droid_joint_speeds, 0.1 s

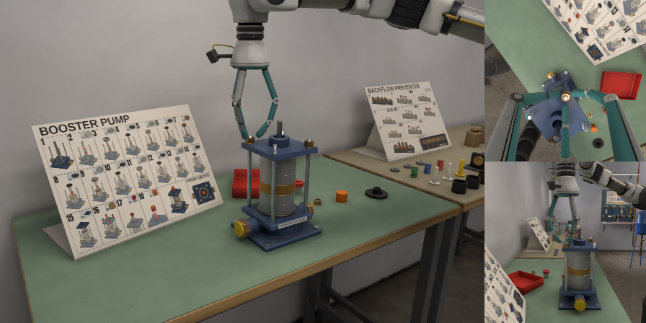R joints 114 -14 -95 68 112 -89 145, 540 255 243, -1 0 -100, 42 -91 0, 28, tips 0 -20 199, 18 10 199, -18 10 200. Torso joints 317. Camera -149 811 458, 75 -58 -31, -61 -79 1

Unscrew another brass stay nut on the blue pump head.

[-0.03, 0.01, -0.01, 0.04, -0.02, 0.03, 0.02, 0.87, 0.000, 0.044, -0.001, -0.034, -0.018, 0.000, 0.050, -0.029, -0.010, 0.000]
